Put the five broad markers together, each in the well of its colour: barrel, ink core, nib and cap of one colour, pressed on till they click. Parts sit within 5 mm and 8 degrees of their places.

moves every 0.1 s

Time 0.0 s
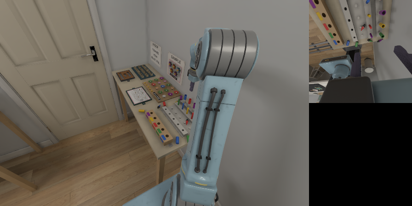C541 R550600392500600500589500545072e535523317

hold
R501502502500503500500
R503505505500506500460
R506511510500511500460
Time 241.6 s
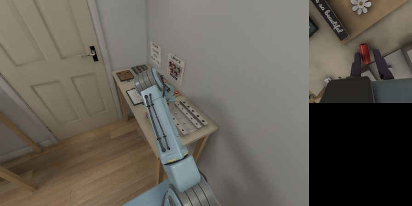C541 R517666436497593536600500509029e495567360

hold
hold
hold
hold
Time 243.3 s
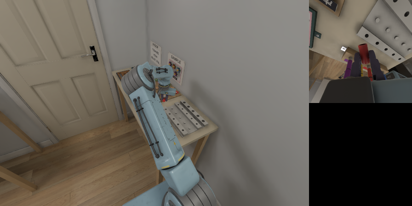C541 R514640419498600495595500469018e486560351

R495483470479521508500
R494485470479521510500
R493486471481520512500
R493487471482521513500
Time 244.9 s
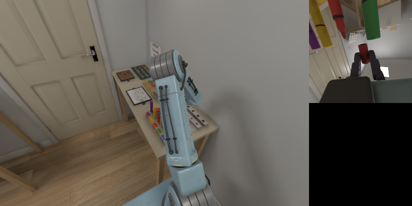C541 R503625378407536488513500401018e510545348

R500506498500502503500
R500505499
hold
hold
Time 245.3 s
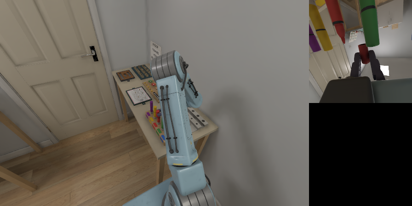C541 R503626378407534489512500401018e511546349

hold
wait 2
R501501506
R503503512500500499500
R505505517
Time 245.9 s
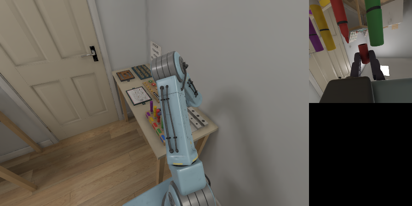C541 R504627380407535488512500401018e511548351

R505507519500500499500
R504512514
R501514507
R500513502
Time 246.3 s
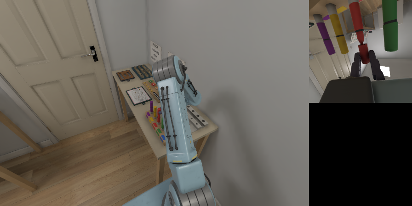C541 R505631386407535488512500401018e512553355

R500511500
R500509500500500499500
R500507500
R500507500
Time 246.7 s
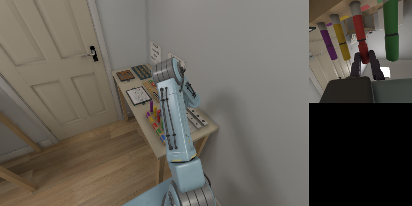C541 R505636386407536488512500401018e512556357

R500507500
R500507500
R499507499
R498510499
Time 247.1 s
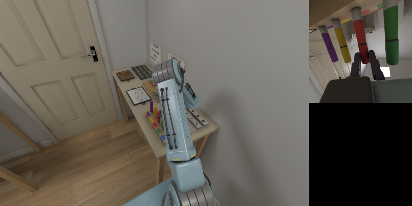C541 R505637387407535489512500401018e512557359

R498513500e493509505
hold
hold
R500501499
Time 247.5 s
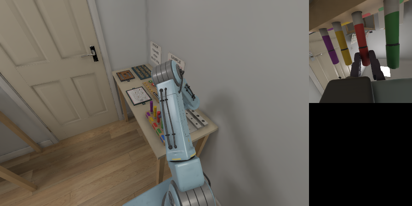C541 R505639387407535489512499401018e512559360

R501496499
R501492500
R501490500
hold
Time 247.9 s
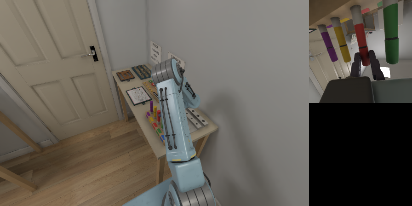C541 R505636386407536488512500401018e512556358

R500498500
hold
hold
hold
R501506500
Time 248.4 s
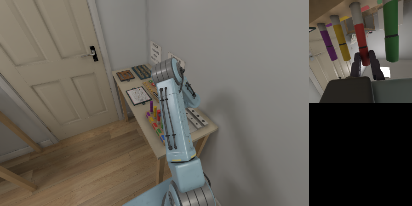C541 R505636386407536488512500401018e511556357

R501512500
R500510500
R500504500500500500510
R501502500501500499507
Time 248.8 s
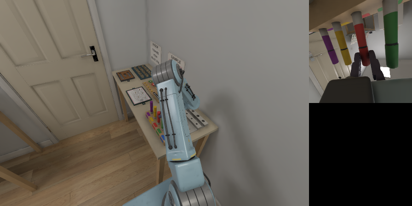C541 R505639386407535488512500401019e512558359

hold
R500500500500500500500
R500499501
R504494502
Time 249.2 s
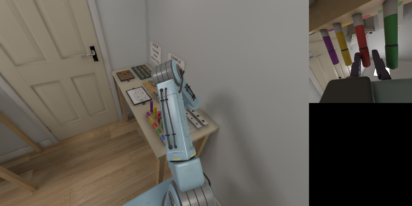C541 R505639386407536488512500401025e512558359

R509488503
R514481503
R517476502
R521469497
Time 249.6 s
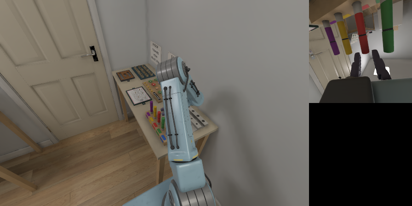C541 R511632387407536488512500401025e517553356

R524463493500501500534e517476481
R522465491
R518470491500500500500
R512479493
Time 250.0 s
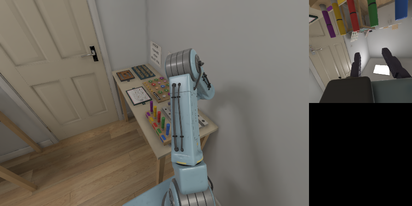C541 R520617384407536489512500401054e524544348

R508487495
R504493498
R503496499
hold
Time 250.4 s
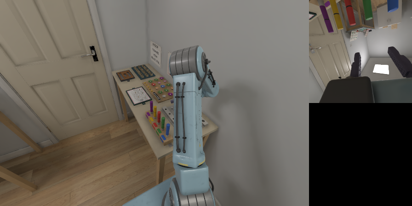C541 R522613383407536489512500401059e526541345

hold
hold
hold
hold
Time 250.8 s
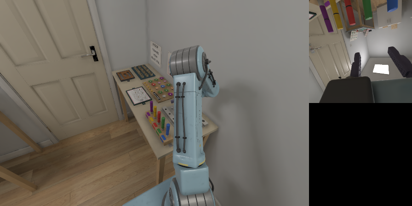C541 R523613383407536489512500401059e526541345

hold
hold
hold
hold
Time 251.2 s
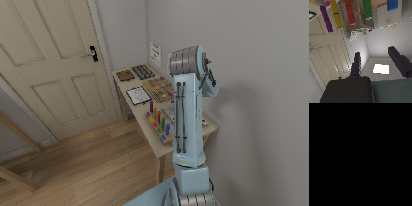C541 R523613383407536489512500401059e526541345

done
